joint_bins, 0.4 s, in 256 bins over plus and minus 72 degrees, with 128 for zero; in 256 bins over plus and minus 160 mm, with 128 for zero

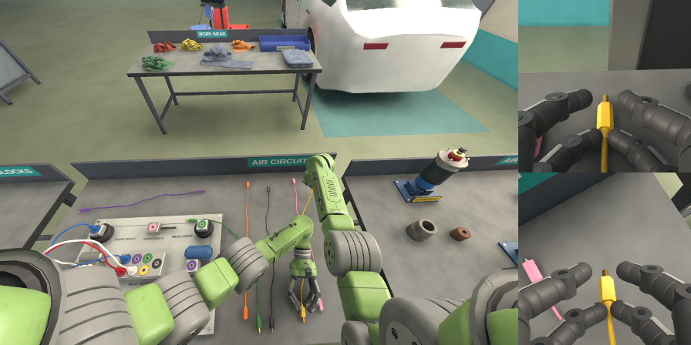R joints 0 -4 76 16 11 -76 139, 639 -236 83, 38 -17 -91, -41 -91 0, 19, tips 19 -17 147, 18 18 147, -18 12 147, -18 -5 144. L joints -48 20 30 13 100 -141 9, 164 -146 27, -90 0 -43, 0 100 0, 19, tips 18 17 147, 18 -18 147, -18 -9 146, -18 10 147. Torso joints 745. Base. Camera 109 2 806, 63 2 -78, 3 -100 0

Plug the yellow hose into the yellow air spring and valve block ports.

128 128 128 128 128 128 128 38 128 128 128 128 128 128 128 128 128 128 128 128 128 127 131 127 129 127 129 38 128 128 128 128 128 128 128 130 127 128 128 128 128 128 128 128
